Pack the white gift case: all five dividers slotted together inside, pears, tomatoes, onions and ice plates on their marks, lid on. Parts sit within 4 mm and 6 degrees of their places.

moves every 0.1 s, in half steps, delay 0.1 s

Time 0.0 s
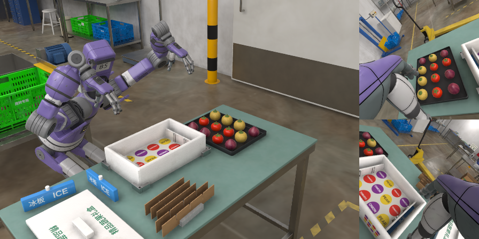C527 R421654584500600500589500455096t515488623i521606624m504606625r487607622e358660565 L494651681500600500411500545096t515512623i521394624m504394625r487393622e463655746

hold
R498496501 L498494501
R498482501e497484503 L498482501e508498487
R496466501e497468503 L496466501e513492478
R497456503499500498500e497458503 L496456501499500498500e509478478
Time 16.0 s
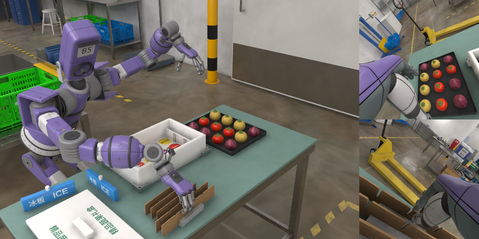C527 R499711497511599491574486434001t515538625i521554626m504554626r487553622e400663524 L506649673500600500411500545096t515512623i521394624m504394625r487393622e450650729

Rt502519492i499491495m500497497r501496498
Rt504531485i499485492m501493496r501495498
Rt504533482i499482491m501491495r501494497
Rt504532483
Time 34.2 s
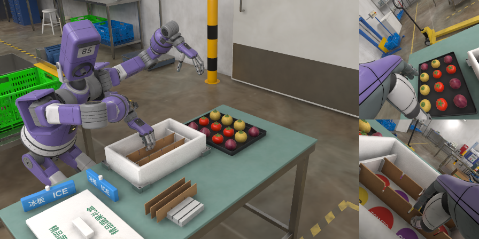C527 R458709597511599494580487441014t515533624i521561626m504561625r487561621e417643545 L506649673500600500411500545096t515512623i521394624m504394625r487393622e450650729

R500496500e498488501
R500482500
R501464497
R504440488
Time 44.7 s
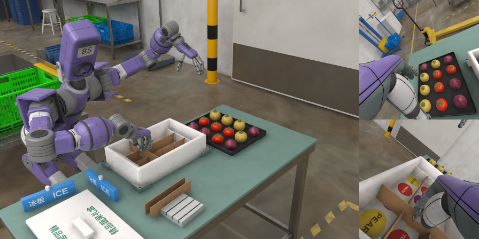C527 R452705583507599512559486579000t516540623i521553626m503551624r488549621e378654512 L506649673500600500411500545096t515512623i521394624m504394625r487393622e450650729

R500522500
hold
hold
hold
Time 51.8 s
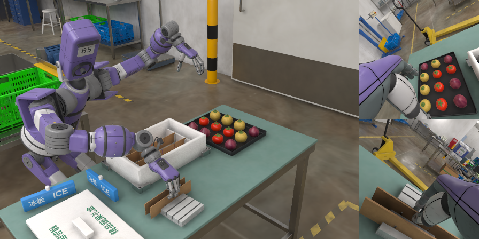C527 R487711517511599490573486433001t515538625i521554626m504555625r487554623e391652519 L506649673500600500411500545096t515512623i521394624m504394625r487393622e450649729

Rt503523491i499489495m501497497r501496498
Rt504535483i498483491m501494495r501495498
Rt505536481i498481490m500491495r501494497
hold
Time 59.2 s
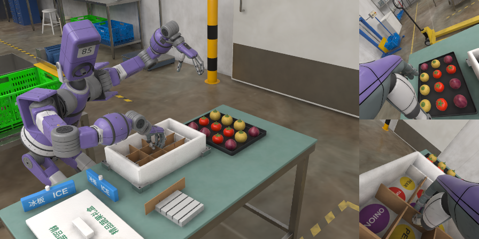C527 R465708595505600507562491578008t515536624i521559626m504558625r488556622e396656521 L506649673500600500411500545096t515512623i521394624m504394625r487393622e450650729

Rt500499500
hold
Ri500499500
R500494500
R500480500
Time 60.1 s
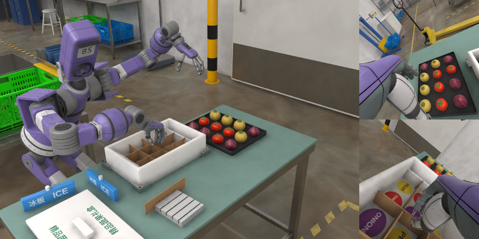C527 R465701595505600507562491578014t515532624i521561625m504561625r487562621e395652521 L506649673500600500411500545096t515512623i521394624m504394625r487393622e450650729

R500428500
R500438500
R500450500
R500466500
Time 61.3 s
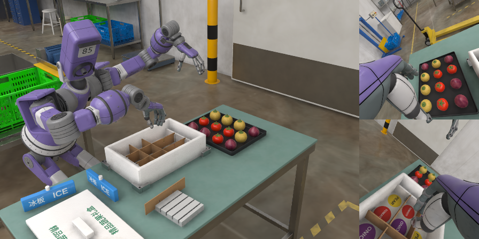C527 R466681597505600507562491578014t515532624i521561625m504561625r487562621e396643523 L507649674500600500411500545096t515512623i521394624m504394625r487393622e451650730

B509529500
B509530499
B509529499
B508525500
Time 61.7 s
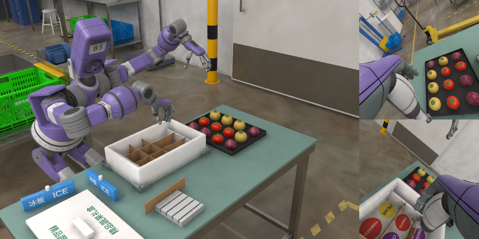C527 R476681606505600507562491578014t515532624i521561625m504561625r487562621e404643532 L517649684500600500411500545096t515512623i521394624m504394625r487393622e459650739

B507520500
B504513500
hold
hold
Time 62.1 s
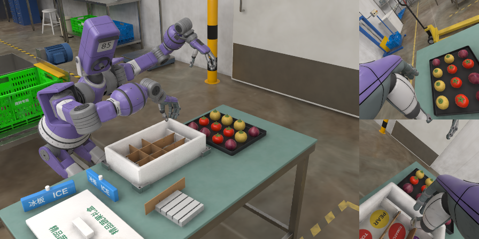C527 R481681612505600507562492578014t515532624i521561625m504561625r487562621e411643539 L523650690500600499411500545096t515512623i521394624m504394625r487393622e466650745

hold
hold
hold
hold
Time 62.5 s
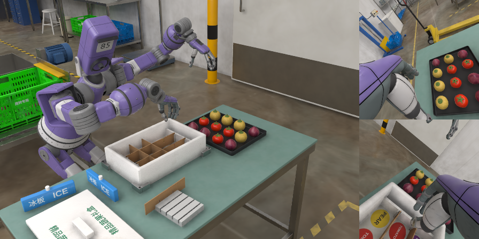C527 R481681612505600507562491578014t515532624i521561625m504561625r487562621e411643539 L522649689500600500411500545096t515512623i521394624m504394625r487393622e466650745

hold
R504504482500508500500
R507508461500518500500
R510512445499526498500
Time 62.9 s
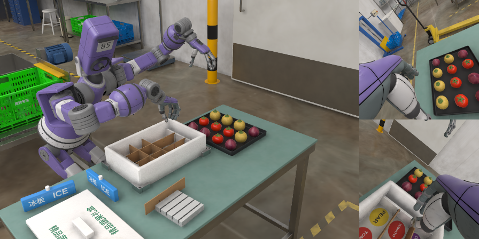C527 R482681609505600507565491575014t515532624i521561625m504561625r487562621e410643538 L522649689500600500411500545096t515512623i521394624m504394625r487393622e466650745

R512516432499534498500
R512516428499536498500
R511516424499536498500e459498481
R509516424499536498500
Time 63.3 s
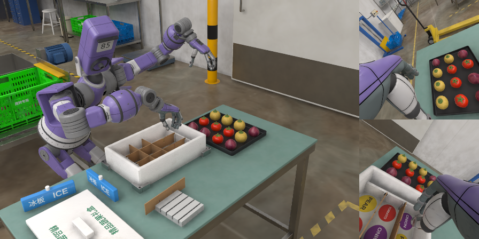C527 R484685594508600505582491557014t515532624i521561625m504561625r487562621e402644534 L522649689500600500411500545096t515512623i521394624m504394625r487393622e466650745

R509518424499538498500
R508518427500538500500
R506516428500536500500
R503518427499536498500
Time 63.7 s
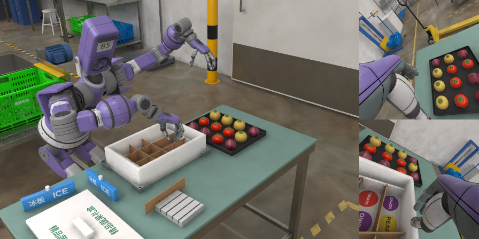C527 R486688578510599503594490532014t515532624i521561625m504561625r487562621e395645530 L522649689500600500411500545096t515512623i521394624m504394625r487393622e466650745

R503518427499538498500e476504492
R501518427499538498500e476498494
R499516428499538498500
R498518429499538498500
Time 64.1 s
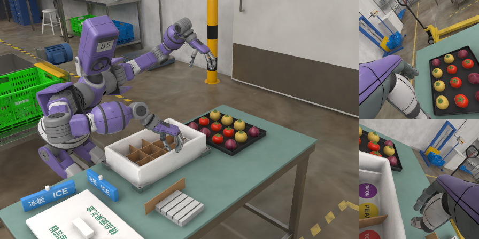C527 R487692562511599500599489505014t515532624i521561625m504561625r487562621e389646529 L522649689500600500411500545096t515512623i521394624m504394625r487393622e466650745

R497516427499538498500
R496518429499538498500
R493518432497536499500
R490518431497538499500
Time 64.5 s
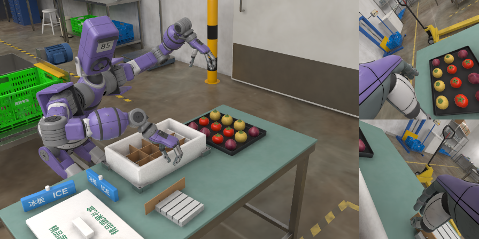C527 R486696546512599497596487476014t515532624i521561625m504561625r487562621e386648527 L522649689500600500411500545096t515512623i521394624m504394625r487393622e466650745

R490518431500538500500e493504498
R489516434500536500500e493500498
R488514438499534498500
R488514445499530498500
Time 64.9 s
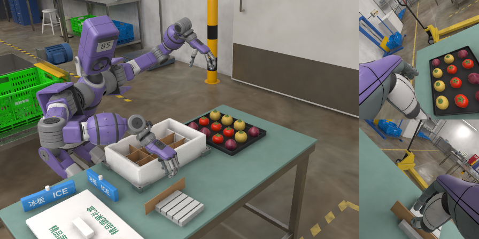C527 R484699531511599493586487451014t515532624i521561625m504561625r487562621e384650527 L522649689500600500411500545096t515512623i521394624m504394625r487393622e466650745

R490512455499524498500
R492510467498518501500
R494506479498514501500
R496502489500508500500
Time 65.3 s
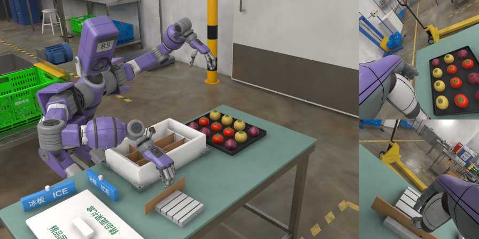C527 R482702523511599491577486438014t515532624i521561625m504561625r487562621e383651526 L522649689500600500411500545096t515512623i521394624m504394625r487393622e466650745

R499500496
hold
hold
R501514502
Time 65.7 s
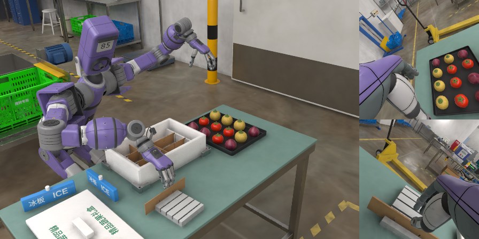C527 R481702521510599491575486435014t515532624i521561625m504561625r487562621e383652526 L522649689500600500411500545096t515512623i521394624m504394625r487393622e466650745

R501526502500502500500
R501532502
R503534501500502500500
R501528502
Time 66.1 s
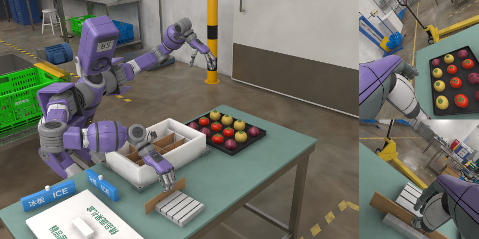C527 R481707522510599491574486435014t515532624i521561625m504561625r487562621e384653526 L522649689500600500411500545096t515512623i521394624m504394625r487393622e466650745

R500520500500502500500e504502501
Re500496500
hold
hold
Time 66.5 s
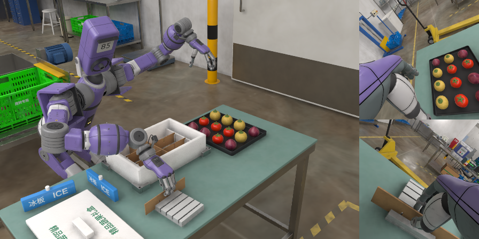C527 R482711522510599491573486434014t515532624i521561625m504561625r487562621e385654526 L522649689500600500411500545096t515512623i521394624m504394625r487393622e466650745

hold
Rt500505500i500495500m500495500r500496500
hold
Rt500505500i500494500m500495500r500495500
Rt500504500i500494500m500495500r500495500
Rt500504500i500494500m500495500r500495500
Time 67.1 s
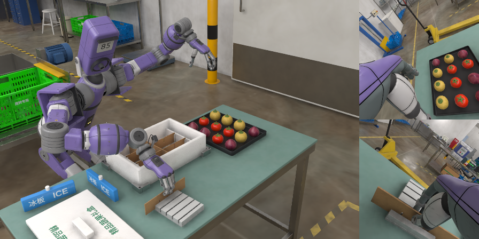C527 R482711522510599491573486434004t515537624i521556626m504556625r487558621e385654526 L522649689500600500411500545096t515512623i521394624m504394625r487393622e466650745

Rt500501500i500497500m500498500r500495500
R500502500t501513495i499493496m500497498r500494500
Rt503526488i499486493m500494496
Rt505534482i498482490m500492495r501495498
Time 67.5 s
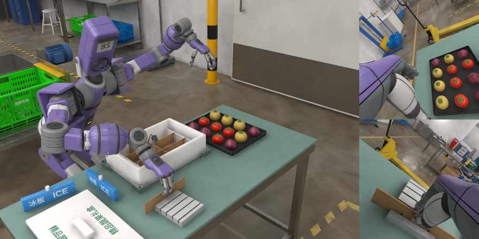C527 R482711522510599491573486434000t515538625i521552626m504553625r487552622e385654526 L522649689500600500411500545096t515512623i521394624m504394625r487393622e466650745

Rr502493497
Ri497481491m501491496
Rt504532483r501493497
R501486502
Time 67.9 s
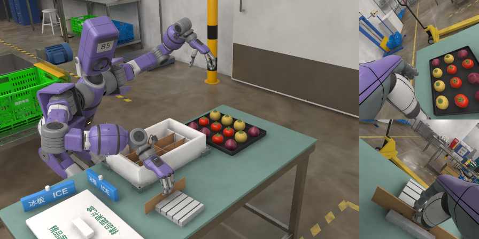C527 R482711522510599491574486434000t516540624i522552625m504552625r487552622e385654526 L522649689500600500411500545096t515512623i521394624m504394625r487393622e466650745

R501464502
R499438504499498498500
R498418511498496501500
R498406524498488501500i499478489e491460503
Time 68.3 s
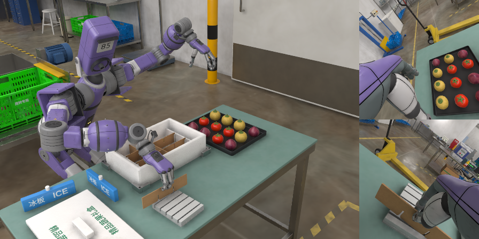C527 R482704522511599491574486434000t516541624i520553626m504551625r487549621e384652526 L522649689500600500411500545096t515512623i521394624m504394625r487393622e466650745

R499408539500480500500
R499426549500472500500
R498448560500466500500
R499468566500464500500
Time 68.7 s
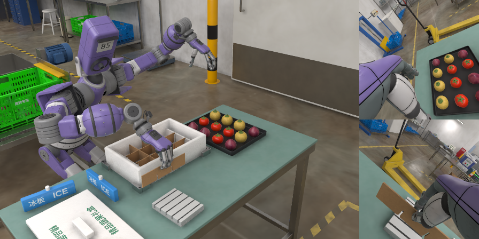C527 R481685530512599492582485445000t517540624i522553626m504551625r487548621e382645527 L522649689500600500411500545096t515512623i521394624m504394625r487393622e466650745

R498488565501464502500
R498498565500464500500t502532484m500493496
R498502565500464500500e496496499
R497504567500464500500
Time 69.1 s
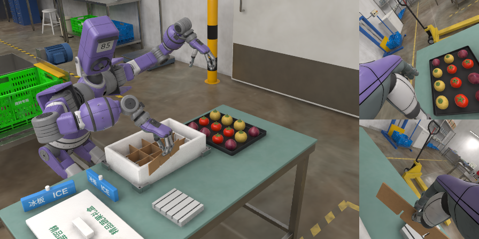C527 R481681544514599495594485470000t517540624i522553626m504551625r487548621e381645527 L522649689500600500411500545096t515512623i521394624m504394625r487393622e466650745

R497504567500464500500
R498506565501464502500
R499504566501462502500
R499504566500462500500
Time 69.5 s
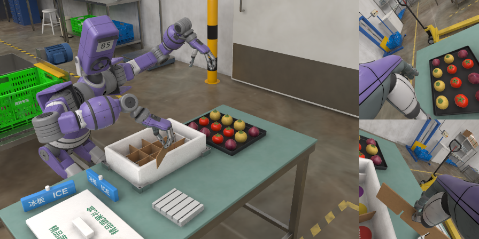C527 R480682559514599498599486496000t517540624i522553626m504551625r487548621e382644527 L522649689500600500411500545096t515512623i521394624m504394625r487393622e466650745

R499504566500464500500
R499504566502464499500t501532483m501494496e518498504
R499504566502464499500e522492507
R497504567500464500500e526496508
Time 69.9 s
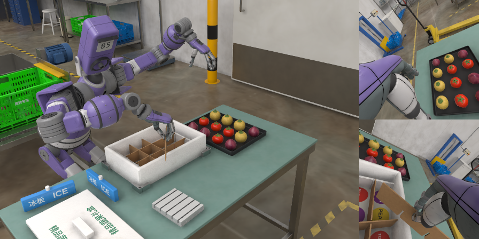C527 R480683573514599502596486523000t516540624i522553626m504551625r487548621e385645528 L522649689500600500411500545096t515512623i521394624m504394625r487393622e466649745

R498504565500464500500
R498502565500464500500
R498504565500464500500
R499504566500464500500
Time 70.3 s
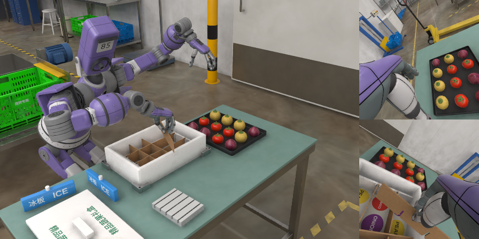C527 R479684588513599505586486548000t516541624i522553626m504551624r487549621e392645529 L522649689500600500411500545096t515512623i521394624m504394625r487393622e466650745

R499504562500466500500
R499504556500468500500
R498502547501474502500e530500513
R499502539501480502500
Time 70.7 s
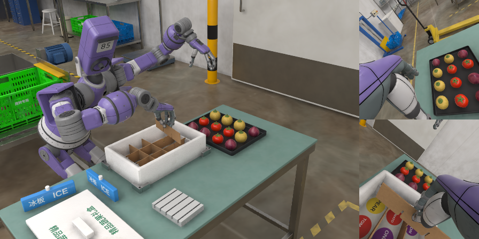C527 R478684601512599508571486569000t516541624i522553626m504551624r487549621e400646532 L522649689500600500411500545096t515512623i521394624m504394625r487393622e466650745

R499500528500484500500t500531483i497477488m500494497
R500502517500490500500
hold
hold
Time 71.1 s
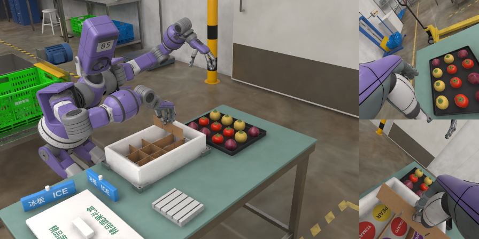C527 R478685608510599509562487577000t516541624i521553626m504551624r487549621e405646535 L522649689500600500411500545096t515512623i521394624m504394625r487393622e466650745

hold
R500506500501494497500
R498512501501490496500
R498516501
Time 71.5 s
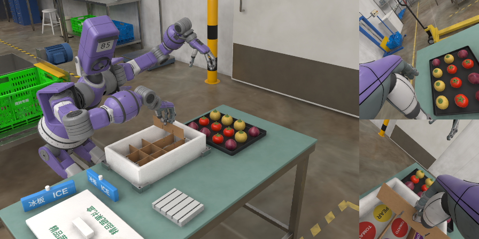C527 R478686608511599510559485579000t516541624i521553626m504551624r487549621e405647534 L522649689500600500411500545096t515512623i521394624m504394625r487393622e466650745

R498516501
R499516503498498501500
R499514503
R500518500503500501500
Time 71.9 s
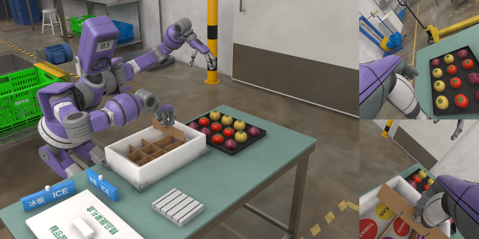C527 R478689608511599509557486581000t516541624i521553626m504551624r487549621e405649534 L522649689500600500411500545096t515512623i521394624m504394625r487393622e466650745

R501522497506502504500
R503526497504500505500
R503524497503500503500
R502522499
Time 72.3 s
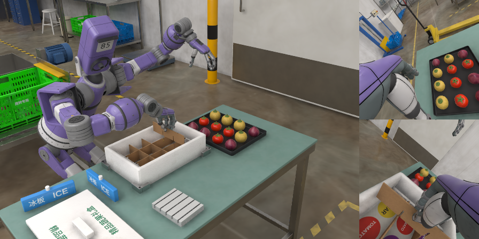C527 R478694608509599512558485580000t516541624i521553626m504551624r487549621e405652534 L522649689500600500411500545096t515512623i521394624m504394625r487393622e466650745

R502520499e503504501
R500520500e500502500
R500518500
R500510500
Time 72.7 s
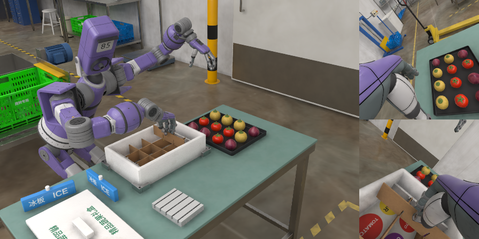C527 R478698608508599513558485580000t516541624i521553626m504551624r487549621e405654534 L522649689500600500411500545096t515512623i521394624m504394625r487393622e466650745

hold
hold
R500514500
R500528500t500530484i498476487r501495498
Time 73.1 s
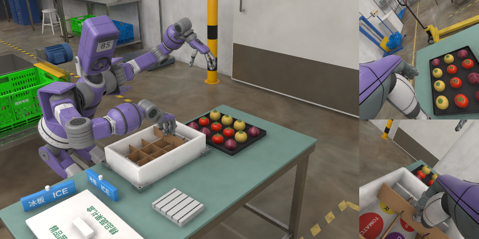C527 R478699608508599513558485580000t516541624i521553626m504551624r487549621e405655534 L522649689500600500411500545096t515512623i521394624m504394625r487393622e466650745

R500536500
R500538500
R500532500m501495498
R500520500
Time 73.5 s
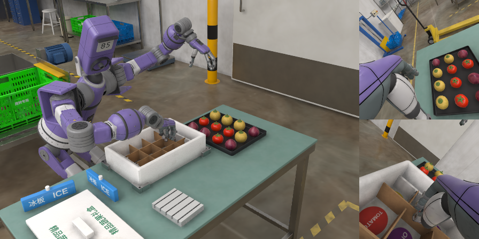C527 R478707608508599513558485580000t515541624i521553626m504551624r487548621e405659534 L522649689500600500411500545096t515512623i521394624m504394625r487393622e466650745

R500510500
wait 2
Lm500501500
Li498500500m500515500r500508501
Li496500500m500547485r500538496
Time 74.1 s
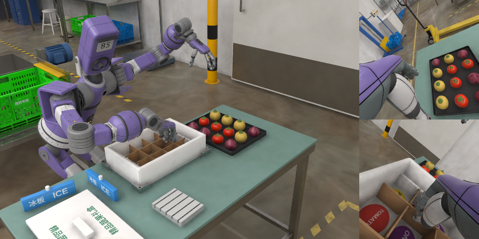C527 R478709608508599513558485580000t515541624i521553626m505551625r487549621e405660534 L522649689500600500411500545096t515512623i521394624m504394625r487393622e466650745

Li495500500m501554465r502562471
Lm502539454r502552451
Li498500500m502516466r503524452
Lr501503477
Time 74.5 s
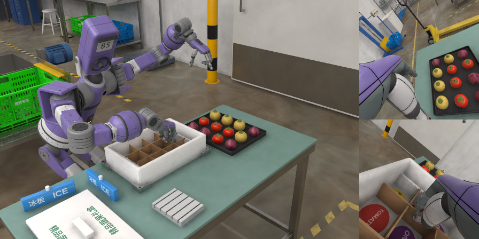C527 R478709608508599513558485580000t515541624i521553626m505551625r487549621e405660534 L522649689500600500411500545074t515512623i516396624m505452591r489456593e466650745

Lr501501493
Lr500500497
Rt499516494i499487495m500498499r501497499 L505508492t500495501i500505501m500500499
Rt501500500i500499500m500499500r500499500 L517520477500498500500t500489502i500511502
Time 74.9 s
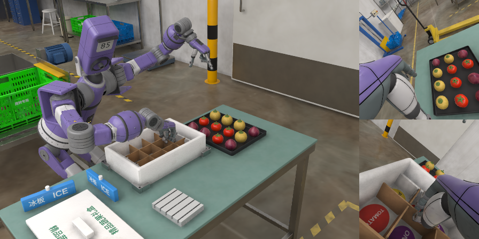C527 R478709608508599513558485580000t515541624i521553626m505551625r487549621e405660534 L522649689500600500411500545072t515512623i515394624m506457575r490460568e466650745

Rt500499500i500501500m500501500r500501500 L530534459500496500500t500488501i500512501
R500502500501500502500t500499500i500501500m500502500r500502500 L538546446498494501500t500488500i500513500
R500492500t499499500i500502500m500503500r500503500 L545554437497494499500t500490500i500510500
R500474500t500498500i500502500m500503500r500503500e503482501 L548558432497494499500t500496500i500505500
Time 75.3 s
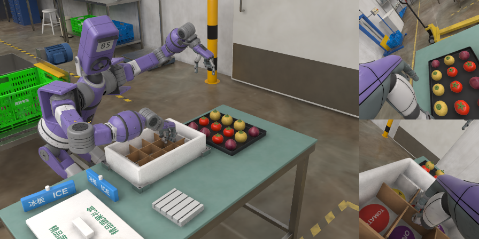C527 R478709608508599513558485580001t516538624i521555626m505553625r487550622e405660534 L527656682499600499409500542051t515499625i515409625m506456574r490460566e470651742

R497454491t499493500i500507499m500507500r500508500e492472496 L548556432497494499500
R488438479500502500500t499494500i500506499r500508499 L548558432497494499500t500493500i500507500m500500499r500500499
R478438457498508501500t500497500r500508500 L548556432497494499500t500499500i500501500m499500500
R466454429497512503500i500501500 L548558432498492501500t500498500i500503500m499500500
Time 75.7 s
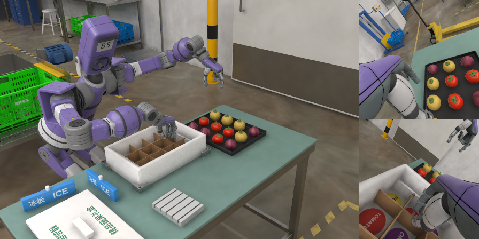C527 R477700606508599513559485579013t515533624i521561625m505559625r487557621e403655533 L538668667500600498408501538042t515493625i515416626m506456574r490460566e477654733

R457464411497514503500 L548558432497492499500i500498500m500500501
R455468406497514503500m499501500e416488475 L549558431499494498500r500500501e528514441
R457470409498514505500e421488482 L548556434499494498500e526512437
R454470408498514505500e423492487 L549558431497492499500e524516432
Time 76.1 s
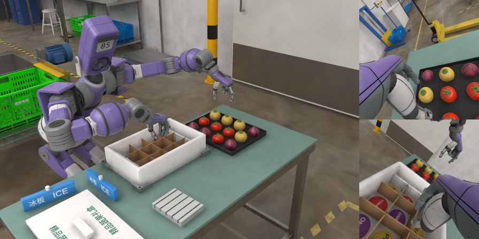C527 R470692591508599510566487574014t515532624i521562625m505561625r487562622e387652527 L547680654499600497406500534039t515491625i515417626m506456574r490460565e484658720

R457472409497514503500 L546556434497494499500
R456470407495514504500 L546556434497494499500
R457470409496514506500 L541548443499494498500
R458470407498514505500 L535540451499494498500
